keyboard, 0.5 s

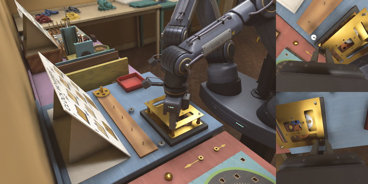R 115 472 718, 0 100 0, -44 0 90, 21. L 92 473 524, 0 100 0, 32 0 95, 21. Base. Camera 553, -3 55 83, 100 5 0

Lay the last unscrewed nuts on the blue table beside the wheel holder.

R> r4 w1 q26 x21 L> r4 q26 x21
